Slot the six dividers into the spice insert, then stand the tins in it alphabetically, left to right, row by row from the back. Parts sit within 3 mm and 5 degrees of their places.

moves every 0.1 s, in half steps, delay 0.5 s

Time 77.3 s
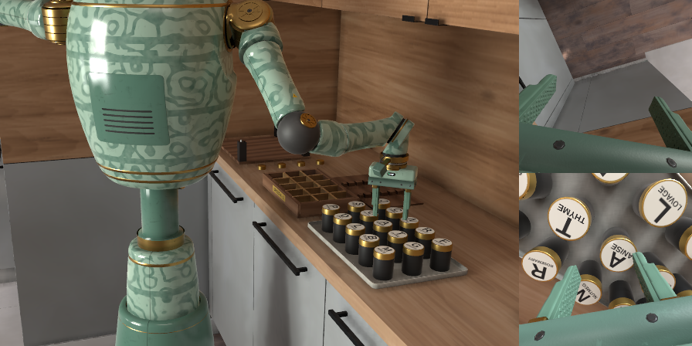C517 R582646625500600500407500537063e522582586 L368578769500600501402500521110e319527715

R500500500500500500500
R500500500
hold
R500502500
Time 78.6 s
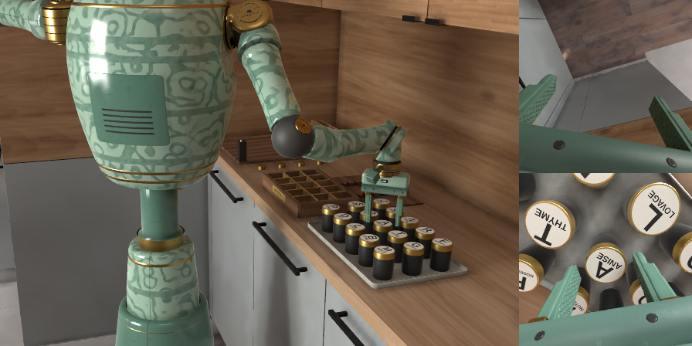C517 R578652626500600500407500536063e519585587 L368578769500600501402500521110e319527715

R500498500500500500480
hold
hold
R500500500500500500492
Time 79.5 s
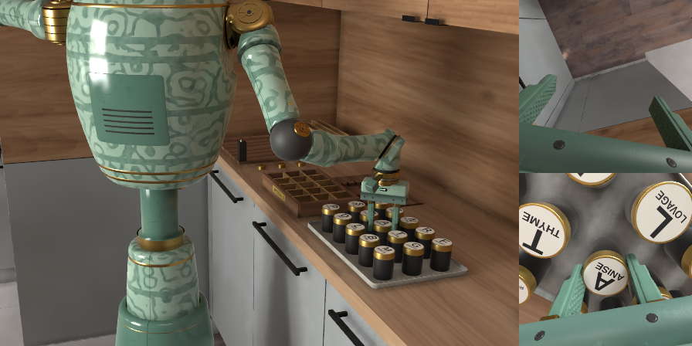C517 R578656626500600500407500536047e518587589 L368578769500600501402500521110e319527715

R500420504
R494424524
R488438547
R482462575500502500500
R476484596e548504528
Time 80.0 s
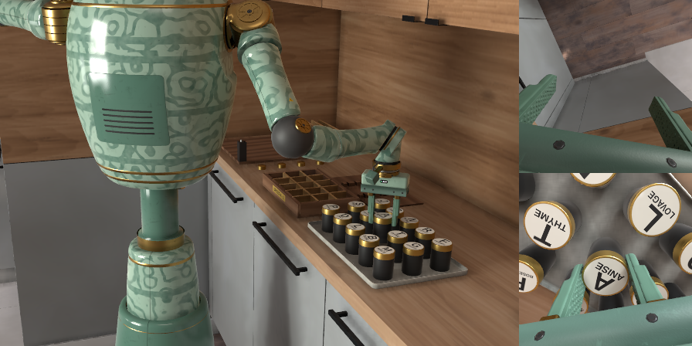C517 R578649626500600500407500536047e519585587 L368578769500600501402500521110e319527715

R476496604500502500500e553512540
R476500604500504502500e556510549
R476500604e558510555
R476500604502502500500
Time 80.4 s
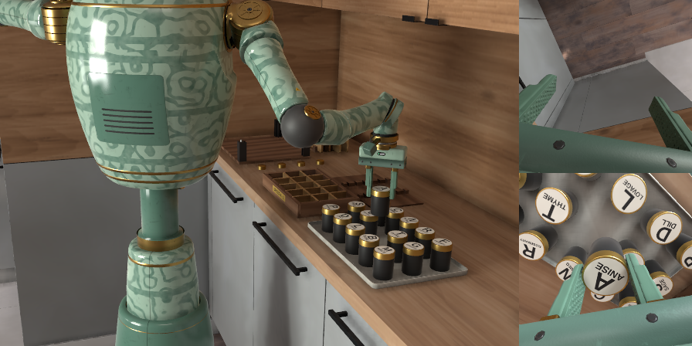C517 R576634633501600500407501536047e524578583 L368578769500600501402500521110e319527715

R476500604502502500500
R476500604502504500500e550510576
R474502604e540514583
R474500604502502500500e533514589
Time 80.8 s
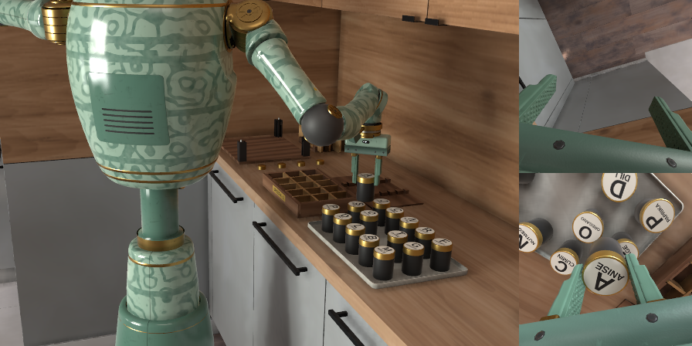C517 R570633656500600499408500538047e535579591 L368578769500600501402500521110e319527715

R476500606502504500500e525516594
R476500606e512520597
R476500604504502500500e500522598
R474502604504504500500e490522600
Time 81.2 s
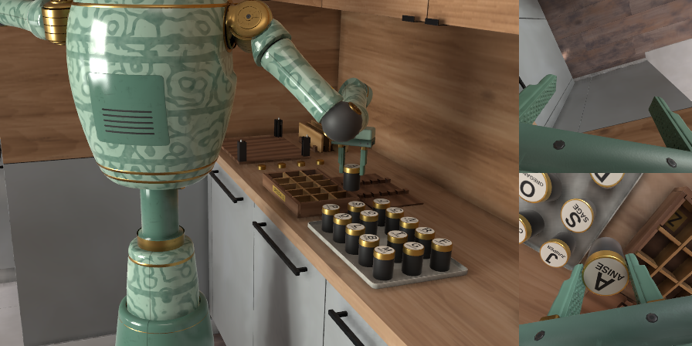C517 R564634679500600499408501540047e548581607 L368578769500600501402500521110e319527715

R472502604e480522603
R474500606502502500500e472518606
R474500606502502500500e466510606
R474500604502502500500
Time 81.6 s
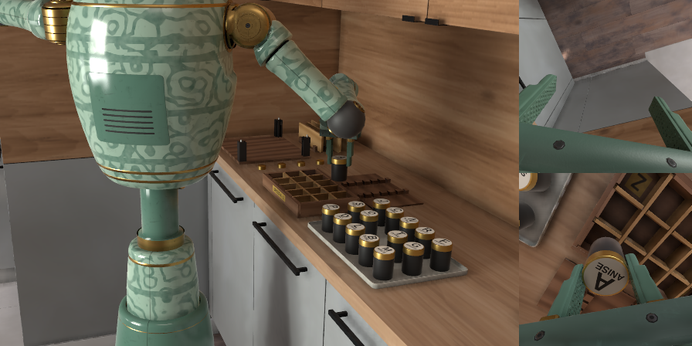C517 R558634702500600499409501542047e553584628 L368578769500600501402500521110e319527715

R472502604502502500500
R474502602502502500500
R477500582
R483498559
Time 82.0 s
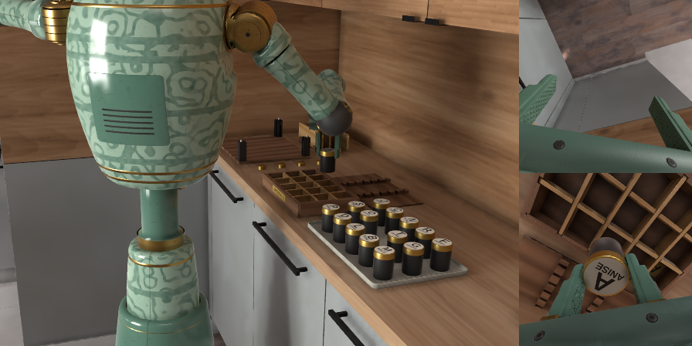C517 R552635726500600499410500544047e549588651 L368578769500600501402500521110e319527715

R490498529
R495500508
R498500500
hold
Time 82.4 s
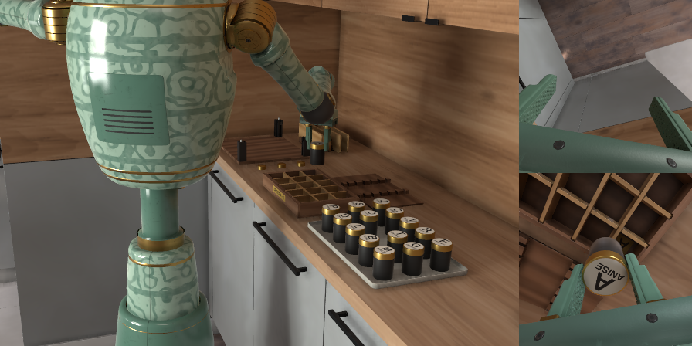C517 R546635748500600499411500546047e540586674 L368579770500600501402500521110e319527715

R498502500
R496520502
R492538501
R494552502
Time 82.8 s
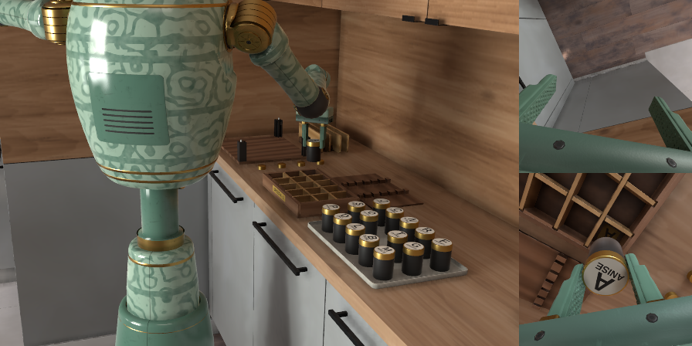C517 R544635753500600500411500545047e536584681 L368578769500600501402500521110e319527715

R498560500
R500558498
R500550498
R500534498
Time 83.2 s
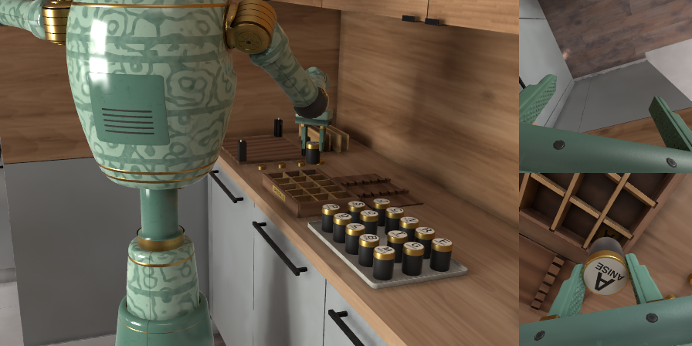C517 R543638754500600499411500545047e536584681 L368579769500600501402500521110e319527715

R500520500
hold
hold
hold
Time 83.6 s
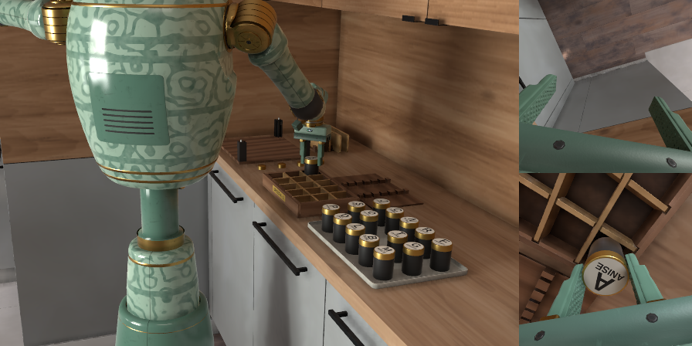C517 R543651754500600499411500545047e533585683 L368579770500600501402500521110e319527715

R500500500
hold
hold
hold
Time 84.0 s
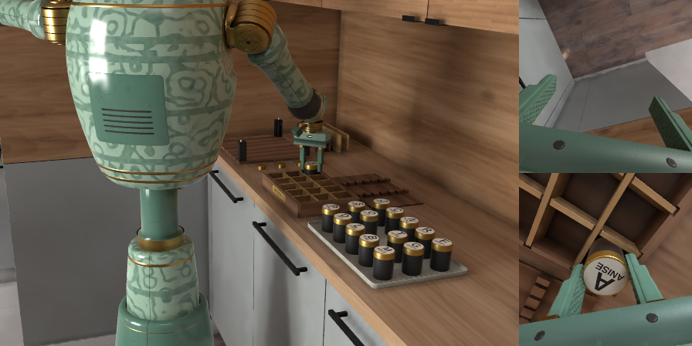C517 R543654754500600500411500545047e532585684 L368578769500600501402500521110e319527715

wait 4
R500498500500500500515
R500500500
hold
hold
hold
R500486498
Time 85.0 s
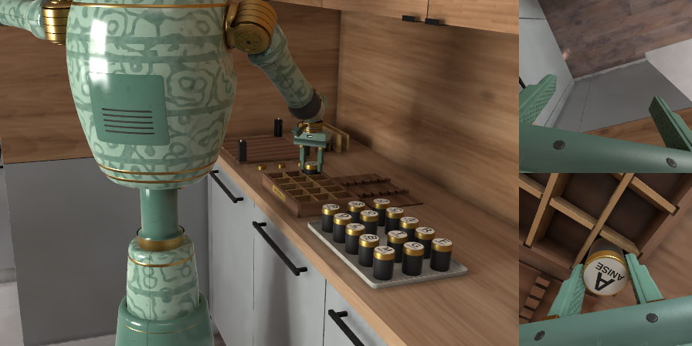C517 R543654754500600500411500545047e532585683 L368578769500600501402500521110e319527715

R500466498
R501448486
R503432468
R507432442500502500500
R511446417500504500500
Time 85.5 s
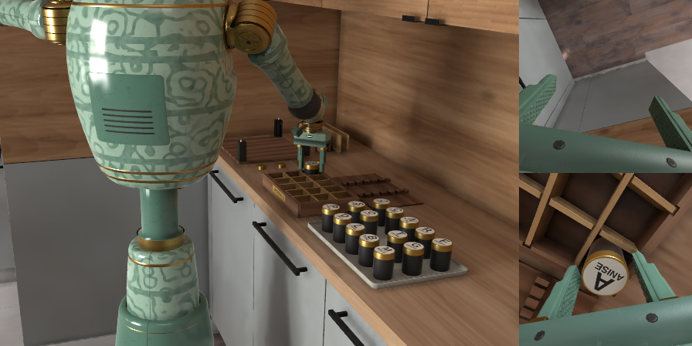C517 R543655754500600500411500545062e532585684 L368578769500600501402500521110e319527715

R514462401498506500500
R514470395498508502500
R512474395498508502500
R513478393496508502500
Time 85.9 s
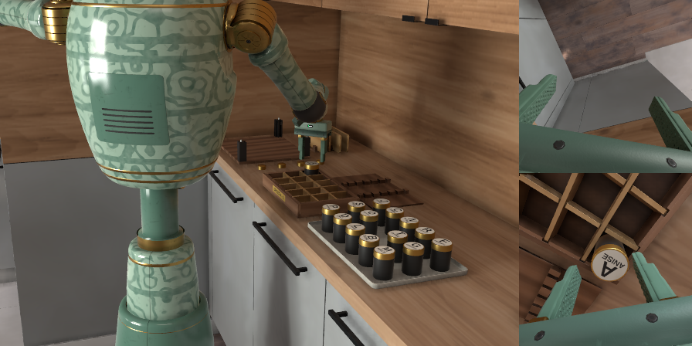C517 R543644751500600500411500545062e535587678 L368579770500600500402500521110e319527715

R513482393496508502500
R513486393498508502500e526472396
R513490391498508500500e513472393
R513494389498508500500e503470392
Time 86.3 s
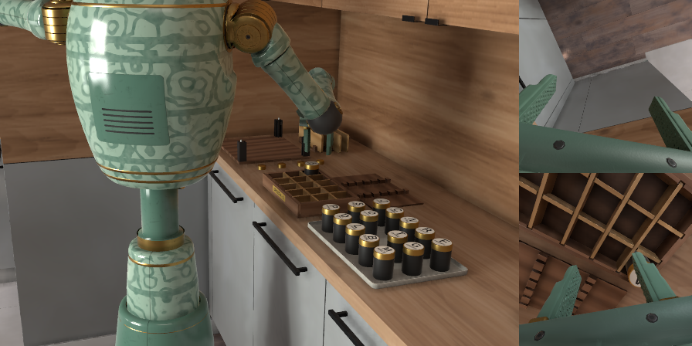C517 R546634730500600501413500549062e545590658 L368578769500600500402500521110e319527715

R513498391498508502500e486476395
R513500393498508502500e468484395
R513504393498508500500e452490400
R515508391498508500500e437492405
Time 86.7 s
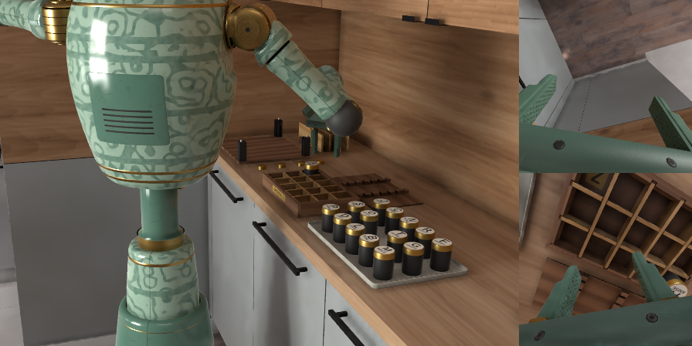C517 R550630707500600501416500555062e553585635 L368578769500600500402500521110e319527715

R515510389498508500500e425494412
R515514389498508500500e418494421
R513518389498508500500e413494431
R515520391498510500500e412494443
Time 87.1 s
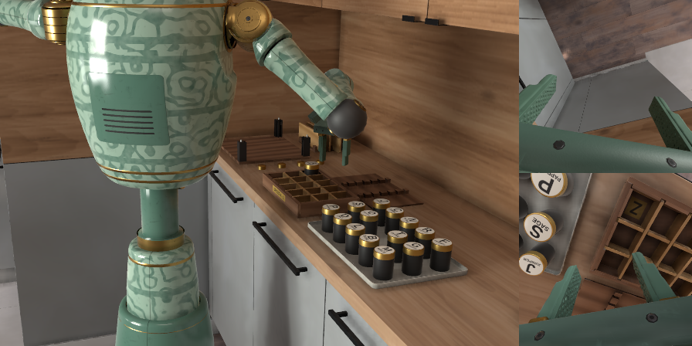C517 R553629683500600501420499560062e550580611 L368578769500600501402500521110e319527715

R515522391498510500500e413492455
R515524391498508500500e408508475
R515526393498508500500e411518489
R513528393498508500500e426510492
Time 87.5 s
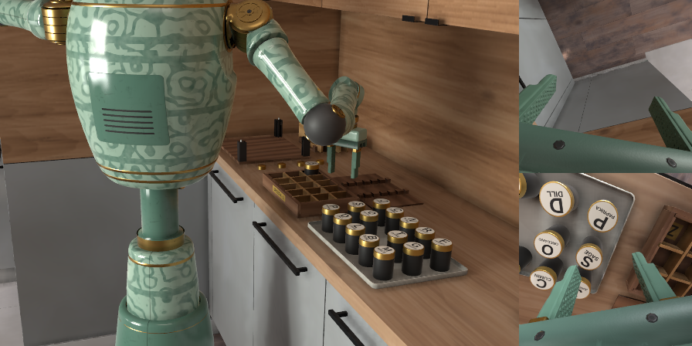C517 R557631659500600501424499565062e534579590 L368579769500600501402500521110e319527715

R512530395498508498500e436514503
R512534395498506498500e445520512
R509530410498504500500e465512509
R507524432e482504503
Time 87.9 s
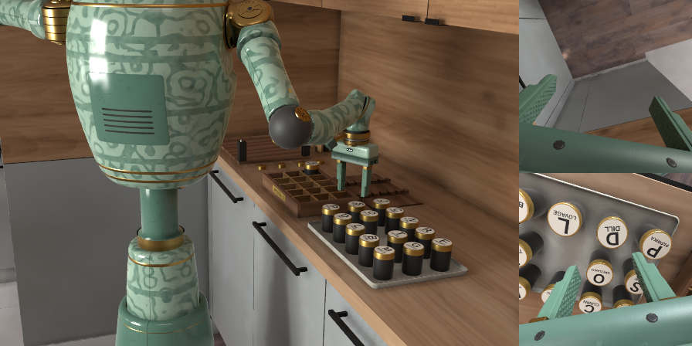C517 R561635635499600501428499569062e515579580 L368578769500600501402500521110e319527715

R505514458e492500501
hold
hold
R500500500
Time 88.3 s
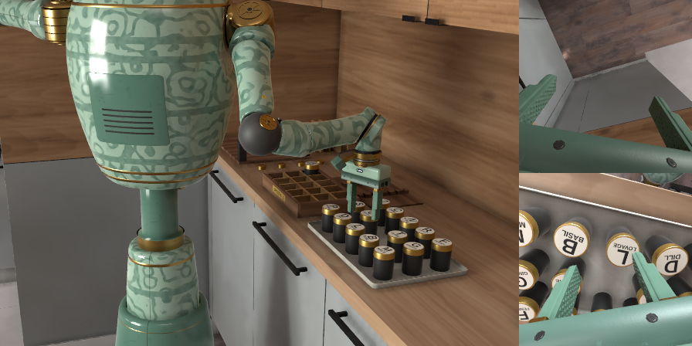C517 R564642612500600500432500573062e500582580 L368578769500600501402500521110e319527715

hold
R502502500500494500500
R502506502500486500500
R502506502500480500500
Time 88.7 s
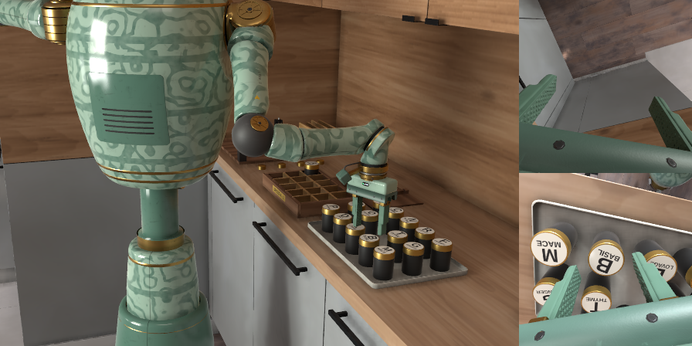C517 R566645602500600500433500574062e498582580 L368578769500600501402500521110e319527715

R502504502500480500500
R502504502500486500500
R500502500
hold
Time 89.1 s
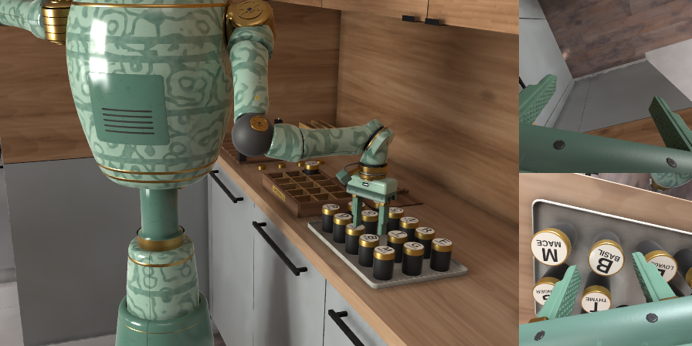C517 R566645602500600500431500573062e498582580 L368578769500600501402500521110e319527715

hold
R500502500
R500510500
R500522500
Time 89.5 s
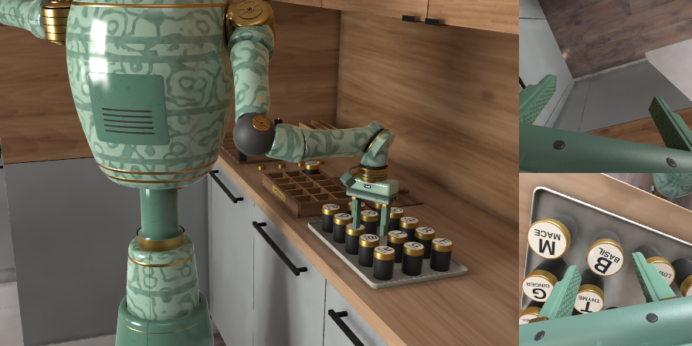C517 R566647603500600500422500563062e499582580 L368578769500600501402500521110e319527715

R500528500
R500530500
R500528500
R500522500e497514514
R500512500
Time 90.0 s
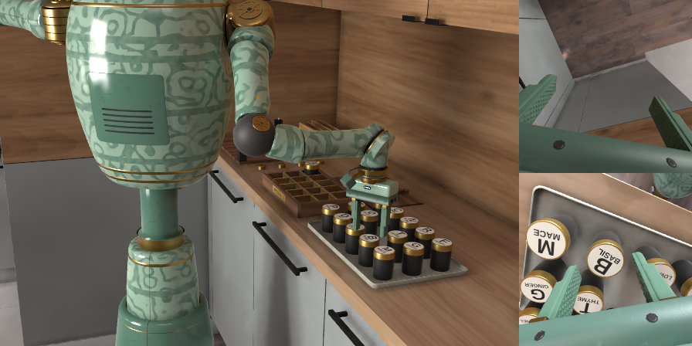C517 R566648603500600500422500562062e499583581 L368578769500600501402500521110e319527715

hold
R500500500
R500500500500500500480
hold
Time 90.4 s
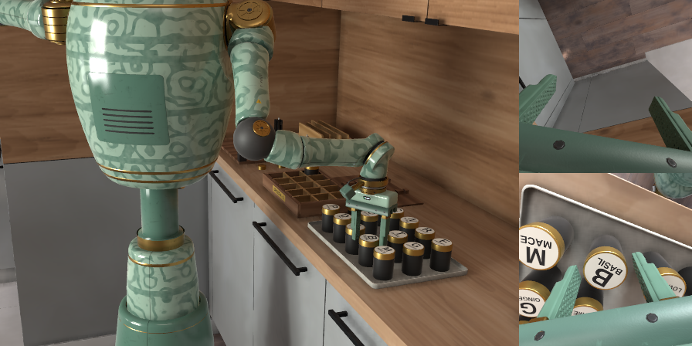C517 R566654603500600500422500562062e499585583 L368578769500600501402500521110e319527715

hold
hold
R500498500500500500493
hold
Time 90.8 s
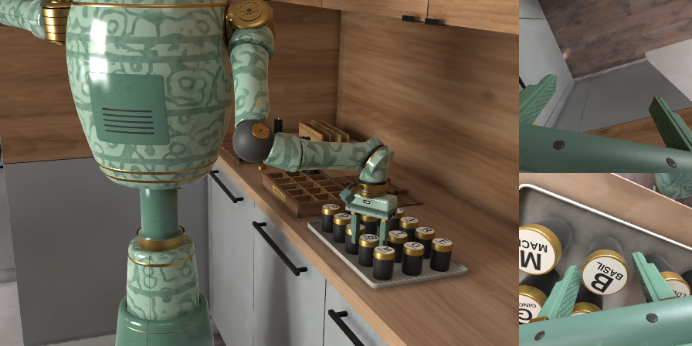C517 R566656603500600500422500562062e498587584 L368578769500600501402500521110e319527715

hold
R500478500500500500504
R500456500
R500436500
R500422504e502478480
R496424520e503492492
R495436540500498502500e513490491
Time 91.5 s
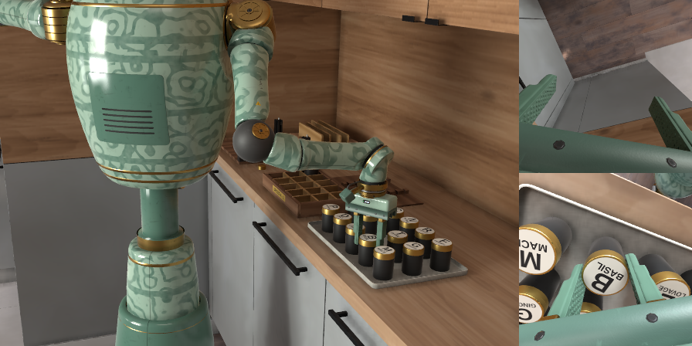C517 R566656603500600500422500562047e498587584 L368578769500600501402500521110e319527715

R493460568
R491482594502496500500
R490494604502496500500e543514515
R488500603500496500500e548520524
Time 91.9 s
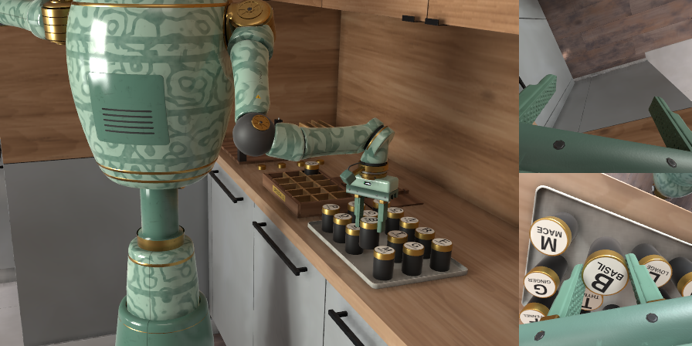C517 R566642604500600500422501562047e498582580 L368578769500600501402500521110e319527715

R488502605500494500500e556520529
R490500604502494500500e562518533
R490500604502496502500
R488502603502496502500
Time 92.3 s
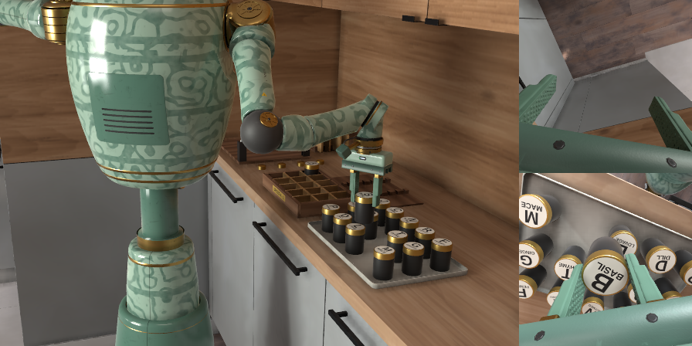C517 R564633618500600499421501561047e503581579 L368578769500600501402500521110e319527715

R488502605502494500500
R490500604
R490500604502496500500e565512569
R488500603502494500500e556514581
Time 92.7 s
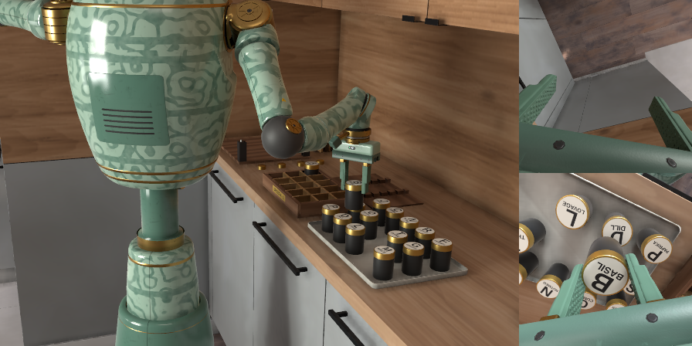C517 R561633641501600499418501558047e515585586 L368578769500600501402500521110e319527715

R488500603502494500500e547514586
R490500604e541514592
R490500604502496500500e531514595
R488500605502494500500e518514598
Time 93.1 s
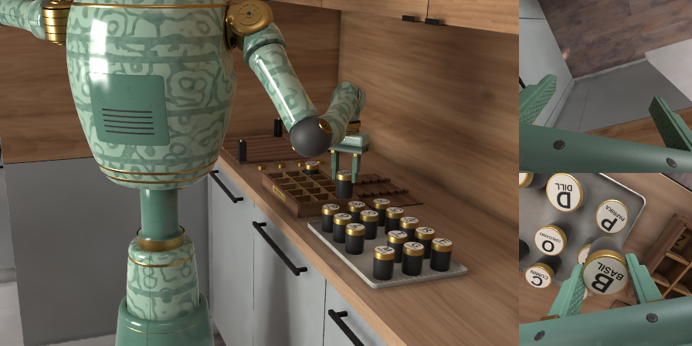C517 R558634664500600499417501555047e532587597 L368578769500600501402500521110e319527715

R488500603e506514599
R488500603502496502500e496514602
R488500603502494502500e488510601
R488500605502494500500e482506603
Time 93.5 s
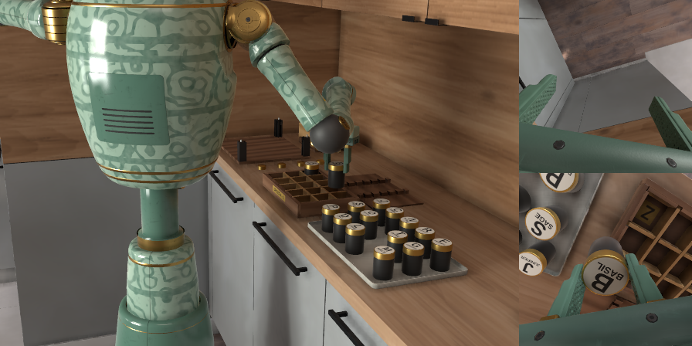C517 R555634687500600499415501552047e543590617 L368579769500600501402500521110e319527715

R487500607e476500602
R486500601504498500500e472494596
R488500581
R492500556502498500500
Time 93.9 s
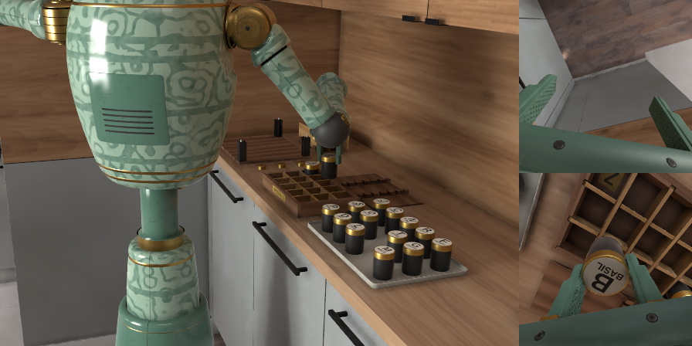C517 R552635709500600499413501549047e545593639 L368579769500600501402500521110e319527715

R494500530
hold
hold
hold
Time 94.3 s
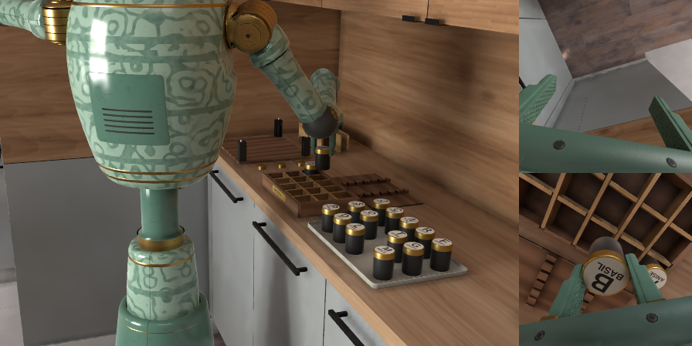C517 R549635732500600499412501547047e540592662 L368578770500600501402500521110e319527715

R500518498
R498538498
R498554500
R500560500
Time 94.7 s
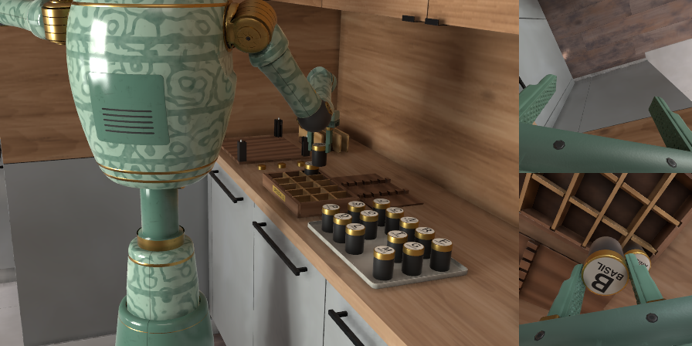C517 R547635740500600499411500546047e538591669 L368579770500600501402500521110e319527715

R500556498
R500548498
R500534498
R500520498
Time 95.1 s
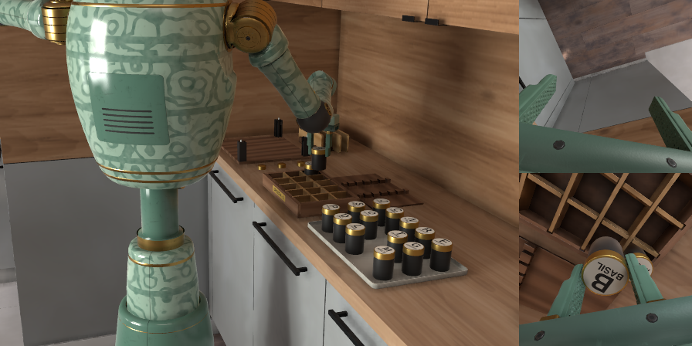C517 R547639740500600499411500546047e537591669 L368579769500600501402500521110e319527715

R500508498
hold
hold
R500500500500500500515
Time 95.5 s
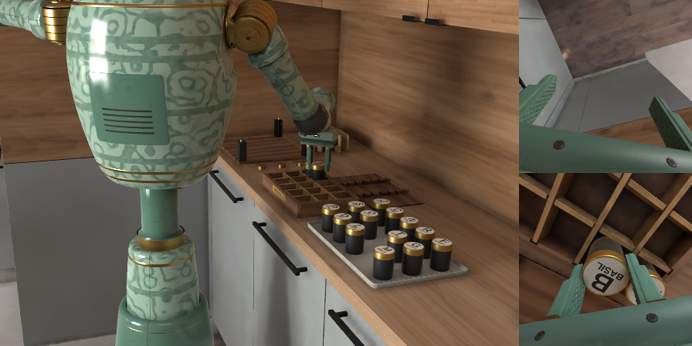C517 R547652740500600499411500546047e535593669 L368578769500600501402500521110e319527715

hold
hold
hold
R498488498
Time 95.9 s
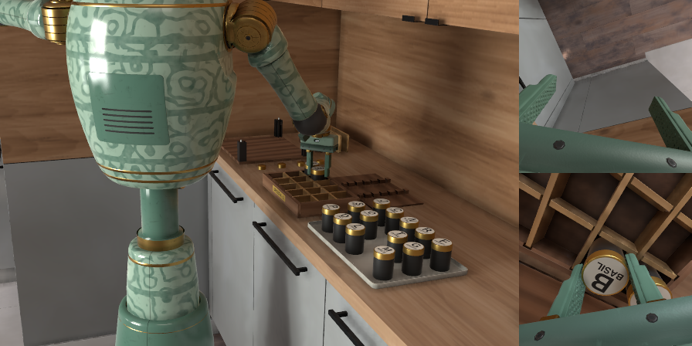C517 R547655740500600500411500546047e535593669 L368578769500600501402500521110e319527715

R498468498
R505448492
R510432479
R520434455
R534446428
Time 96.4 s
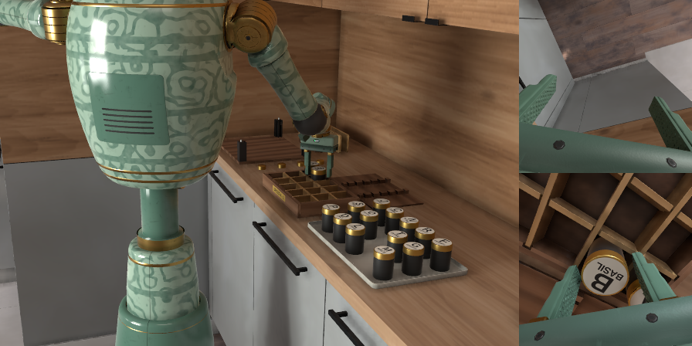C517 R547655740500600500411500546062e535593669 L368579769500600501402500521110e319527715

R541460413
R541472407
R544480405e531488412
R544486405e523486414
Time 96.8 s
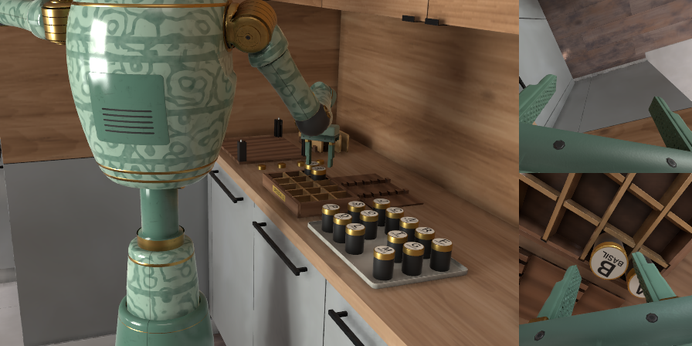C517 R548644738500600500411500546062e537593666 L368579770500600500402500521110e319527715

R542492405e515484413
R544498403498498500500e507486414
R546504401e497488417
R544510403e486492425
